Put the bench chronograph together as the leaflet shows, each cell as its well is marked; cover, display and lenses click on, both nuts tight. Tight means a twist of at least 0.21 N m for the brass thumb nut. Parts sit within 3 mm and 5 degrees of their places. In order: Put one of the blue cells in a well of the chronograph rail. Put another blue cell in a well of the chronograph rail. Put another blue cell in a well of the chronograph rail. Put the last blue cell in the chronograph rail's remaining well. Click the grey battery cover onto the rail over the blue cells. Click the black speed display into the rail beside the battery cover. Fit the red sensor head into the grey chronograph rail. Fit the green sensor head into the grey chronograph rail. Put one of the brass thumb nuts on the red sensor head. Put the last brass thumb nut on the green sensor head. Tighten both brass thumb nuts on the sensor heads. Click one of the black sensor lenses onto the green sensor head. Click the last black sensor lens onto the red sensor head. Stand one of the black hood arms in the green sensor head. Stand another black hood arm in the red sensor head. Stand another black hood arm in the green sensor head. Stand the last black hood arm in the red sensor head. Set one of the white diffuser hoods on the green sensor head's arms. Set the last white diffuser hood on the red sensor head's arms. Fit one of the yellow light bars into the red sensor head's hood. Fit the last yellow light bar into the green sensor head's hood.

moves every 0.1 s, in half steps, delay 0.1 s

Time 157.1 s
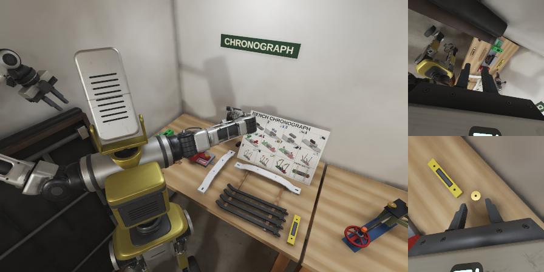C539 R528714531477587544589500546042e543640440 L357606422527591530531462587026e323589345

R492532516
R490542520
R490542520
R488538518
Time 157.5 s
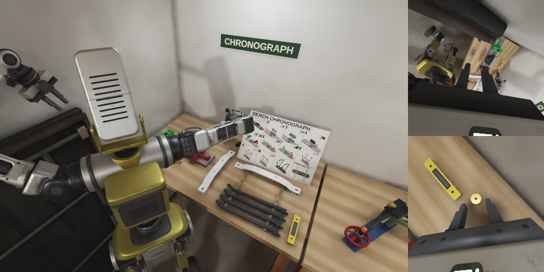C539 R526719534477587544589500546042e540643444 L357606422527591530531462587026e323589345

R492532516
R497520510
R500506503500500500479
R500500500
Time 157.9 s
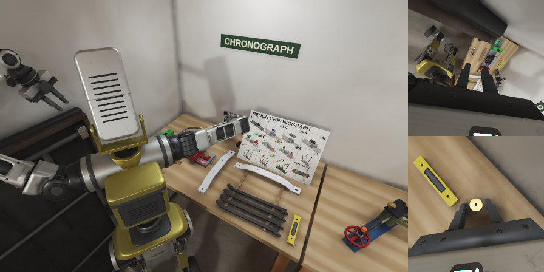C539 R524726537477587544589500546042e536647448 L357606422527591530531462587026e323589345

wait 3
R500500500500500500492
hold
hold
R500470500
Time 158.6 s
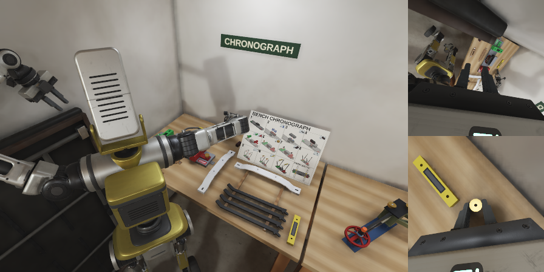C539 R524726537477587544589500546027e536647448 L357606422527591530531462587026e323589345

R496440501500502500500
R476418497500506500500
R452412495500510500500
R425420492497514500500
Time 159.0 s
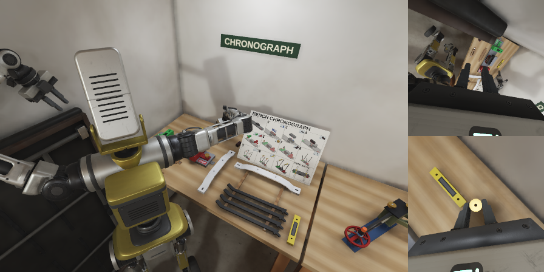C539 R521713537479587545590500543027e539643445 L357606422527591530531462587026e323589345

R403432491497518500500
R390448490498520501500
R384460489500518500500
R380470487500518500500
